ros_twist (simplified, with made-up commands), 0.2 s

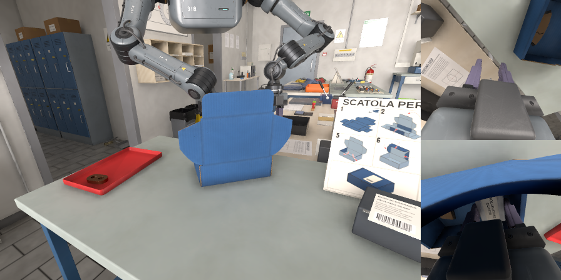R 397 -72 56, 0 -1 -100, 0 -100 1, 55. L 300 209 142, 9 -1 -100, -1 -100 1, 40. Base. Camera 1039 -203 377, -92 18 -35, 20 98 -4

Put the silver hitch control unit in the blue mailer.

right_twist: {linear: {x: 0.000, y: -0.002, z: -0.120}, angular: {x: 0.00, y: 0.00, z: 0.00}}
right_gripper: {position: 0.045}
left_twist: {linear: {x: 0.000, y: 0.000, z: 0.000}, angular: {x: 0.00, y: 0.00, z: 0.00}}
left_gripper: {position: 0.040}
cmd_vel: {linear: {x: 0.000, y: 0.000}, angular: {z: 0.00}}
